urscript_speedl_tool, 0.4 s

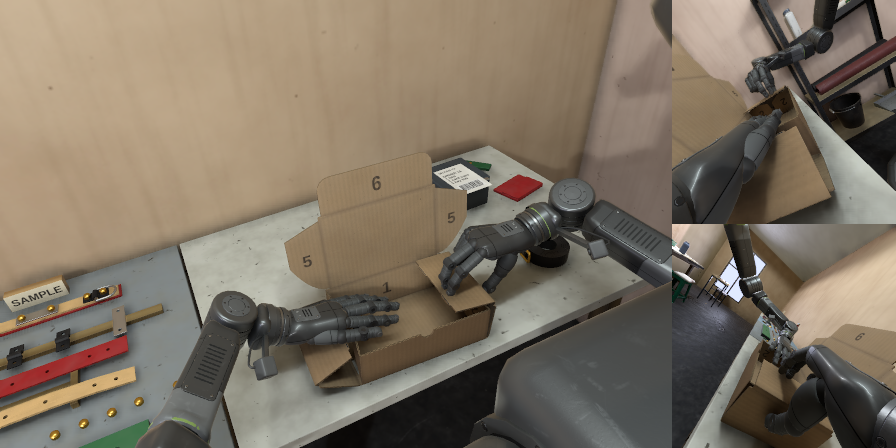R 160 580 597, -54 82 -18, -78 -57 -25, 59, tips 15 6 124, 24 79 126, 6 80 125, -10 40 66, -21 39 60. L -35 652 533, 41 91 4, -83 40 -38, 26, tips 50 -105 74, 26 -139 102, 4 -153 102, -18 -145 97, -40 -123 85. Base. Camera 658, -6 58 81, 100 10 0

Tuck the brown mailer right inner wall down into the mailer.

speedl(in_tool([0.000, -0.001, 0.000, 0.00, -0.01, 0.00]), a=5) # right
rq_move(170) # right
set_thumb([0.002, 0.027, -0.002]) # right
set_index([0.000, -0.008, -0.002]) # right
set_middle([0.000, -0.007, -0.002]) # right
set_ring([0.000, 0.000, -0.005]) # right
set_little([-0.001, 0.000, -0.003]) # right
speedl(in_tool([-0.001, -0.002, -0.001, 0.00, 0.00, 0.00]), a=5) # left
rq_move(180) # left
set_thumb([-0.003, -0.002, -0.001]) # left
set_index([0.000, 0.000, 0.000]) # left
set_middle([0.000, 0.000, 0.000]) # left
set_ring([0.000, 0.000, 0.000]) # left
set_little([0.000, 0.003, 0.000]) # left
set_base([0.000, 0.000, 0.000])
